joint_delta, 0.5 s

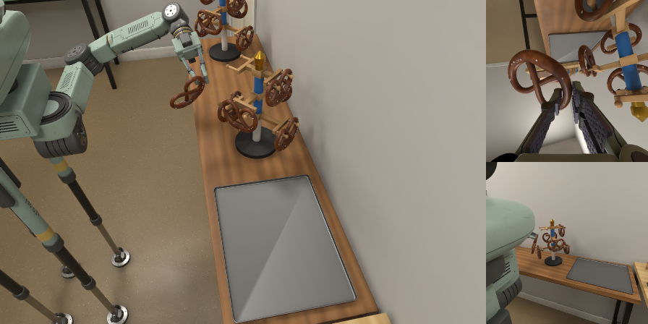R joints -92 90 69 98 24 81 -105, 635 132 276, 20 -91 -37, 97 14 18, 18. Torso joints 603. Base. Camera 599 -762 871, 12 66 -74, 98 -19 0

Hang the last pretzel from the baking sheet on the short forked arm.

R540427555357381412356496 B500500500
